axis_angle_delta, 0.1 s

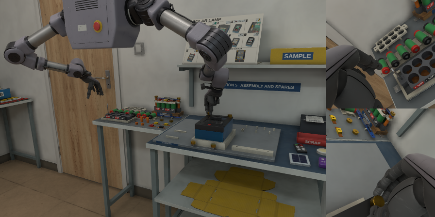R 317 -390 129, -1 -1 -100, 81 59 -1, 14, tips 15 34 123, 22 63 125, 5 63 125, -11 40 61, -27 38 56. L 275 360 178, 0 0 -100, -100 0 0, 96, tips 15 12 123, 26 -105 124, 5 -106 125, -16 -106 122, -40 -102 103. Base. Camera -876 -781 451, 85 47 -23, 48 -88 -3

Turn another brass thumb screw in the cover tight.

right position: 0.1 0.1 0.1; rotation: 0.01 -0.03 -1.00 24.8; gripper: 0.0; thumb: 0.1 1.3 -0.4; index: -0.1 -0.8 -0.2; middle: 0.0 -0.8 -0.3; ring: 0.0 0.0 -0.2; little: 0.0 0.0 -0.1
left position: 0.0 0.0 0.0; thumb: 0.0 0.0 0.0
base: 0.0 0.0 0.0
